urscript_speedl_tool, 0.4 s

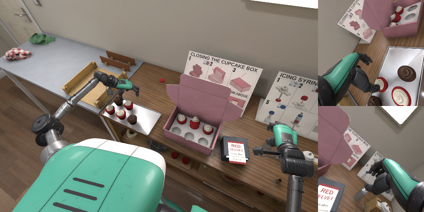R 416 673 343, 14 90 41, 29 -44 85, 34, tips 15 23 125, 21 71 125, 4 71 125, -12 72 122, -28 74 110. L -229 774 677, 1 100 2, -93 1 -36, 76, tips 15 -1 124, 23 -92 125, 6 -92 125, -10 -41 66, -21 -39 60. Base. Camera 913, -5 79 61, 100 7 0

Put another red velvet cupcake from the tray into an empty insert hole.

speedl(in_tool([0.000, 0.000, 0.000, 0.00, 0.00, 0.00]), a=5) # right
rq_move(165) # right
set_thumb([0.000, 0.000, 0.000]) # right
set_index([0.000, 0.000, 0.000]) # right
set_middle([0.000, 0.000, 0.000]) # right
set_ring([0.000, 0.000, 0.000]) # right
set_little([0.000, 0.000, 0.000]) # right
speedl(in_tool([-0.053, 0.052, 0.068, -0.01, 0.04, -0.04]), a=5) # left
rq_move(52) # left
set_thumb([0.000, 0.000, 0.000]) # left
set_index([0.000, 0.000, 0.000]) # left
set_middle([0.000, 0.000, 0.000]) # left
set_ring([0.000, 0.000, 0.000]) # left
set_little([0.000, 0.000, 0.000]) # left
set_base([0.000, 0.000, 0.000])
